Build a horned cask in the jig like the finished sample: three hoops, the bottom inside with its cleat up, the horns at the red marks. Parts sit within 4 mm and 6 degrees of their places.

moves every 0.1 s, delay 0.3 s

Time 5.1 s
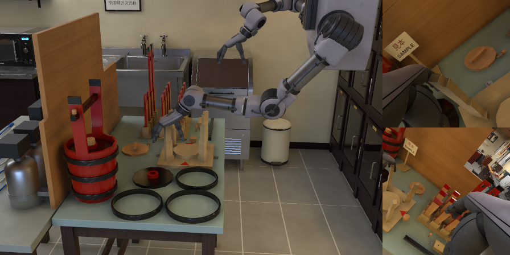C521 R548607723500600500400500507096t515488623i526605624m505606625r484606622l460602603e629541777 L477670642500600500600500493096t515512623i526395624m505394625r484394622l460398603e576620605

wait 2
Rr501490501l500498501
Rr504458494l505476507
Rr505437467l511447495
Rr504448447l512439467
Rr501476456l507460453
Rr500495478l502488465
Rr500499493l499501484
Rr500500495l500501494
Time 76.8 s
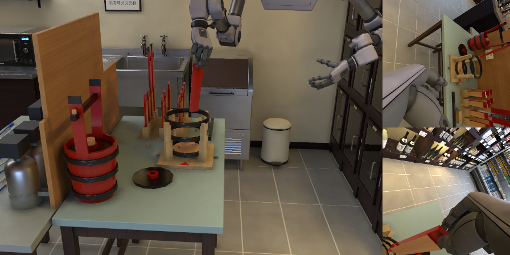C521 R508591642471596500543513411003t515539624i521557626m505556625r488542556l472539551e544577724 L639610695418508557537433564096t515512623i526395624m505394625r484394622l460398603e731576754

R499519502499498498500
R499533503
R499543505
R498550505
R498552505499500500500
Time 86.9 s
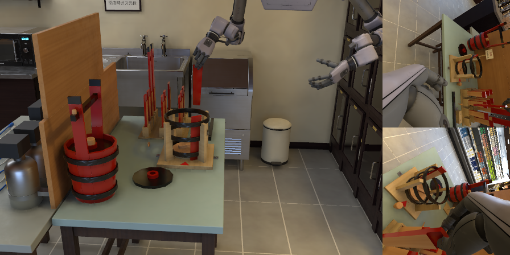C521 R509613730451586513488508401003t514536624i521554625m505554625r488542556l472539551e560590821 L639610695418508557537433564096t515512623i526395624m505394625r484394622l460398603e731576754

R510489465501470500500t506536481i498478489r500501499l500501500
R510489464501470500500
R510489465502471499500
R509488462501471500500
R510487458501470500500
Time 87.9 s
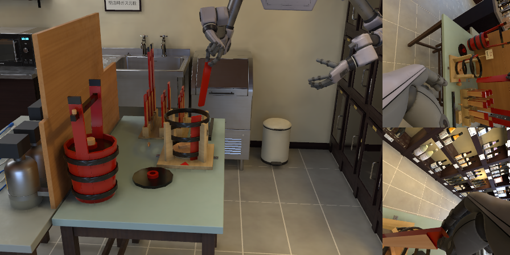C521 R521600687460585466579514441003t515536624i521554625m505554625r488543555l472540551e538596784 L638610695418508557537433564096t515512623i526395624m505394625r484394622l460398603e731576754

R501486446500500500500
R493490455
R485495466
R485499480
R491500492
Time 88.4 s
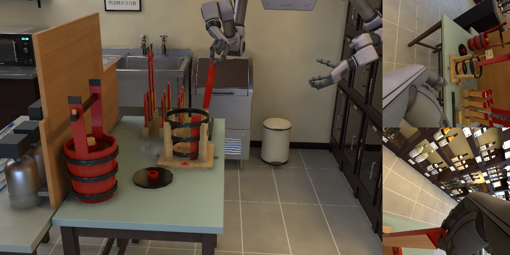C521 R524592658463586465582513444003t515536624i521554625m505554625r488543555l472540551e552592746 L639610695418508557537433564096t515512623i526395624m505394625r484394622l460398603e731576754

hold
hold
hold
R499502501501499499500
R499504502501498498500
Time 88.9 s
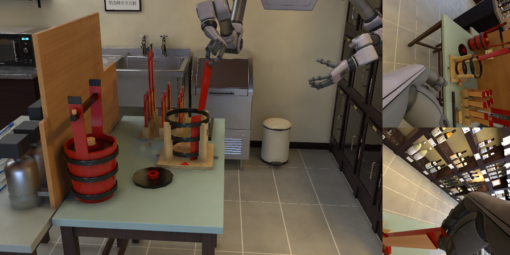C521 R520591651462586465582513444003t515536624i521554625m505554625r488543555l472540551e548588738 L639610695418508557537433564096t515512623i526395624m505394625r484394622l460398603e731576754

R499504503501497498500
R500507503502497498500
R499519502
R497533502500500499500
R496544503
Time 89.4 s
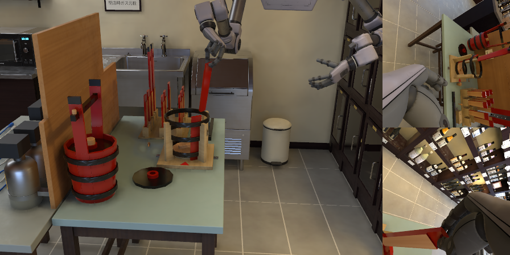C521 R519593652465587465584512447003t515536624i521554625m505554625r488543555l472540551e546588739 L639610695418508557537433564096t515512623i526395624m505394625r484394622l460398603e731576754

R496549503
R497552503
R497552503499499499500
R496547503
R496541502499500500500t507536481i498477488
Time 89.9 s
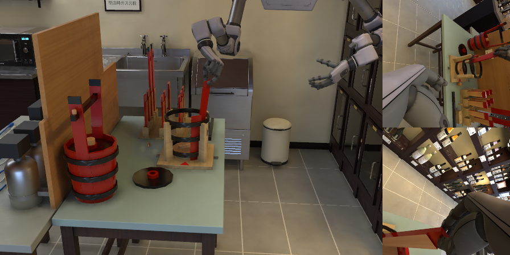C521 R518615653467588466584511447003t515536624i521554625m505554625r488543555l472540551e546591747 L639610695418509557537433564096t515512623i526395624m505394625r484394622l460398603e731576754

R498531501
R498522501
R499511501499500499500
R499503500498500498500
R499500500498500498500
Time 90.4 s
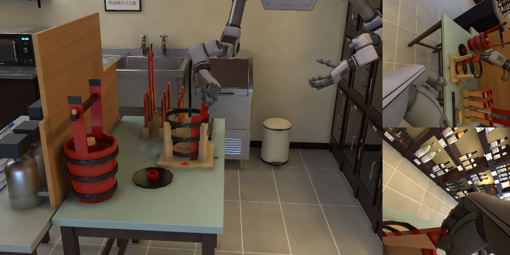C521 R516637654468588465585510448003t515536624i521554625m505554624r488543555l472540551e546594752 L639610695418508557537433564096t515512623i526395624m505394625r484394622l460398603e731576754

R500501500
R500505500
R499509500
R498513500
R499515500501500501500
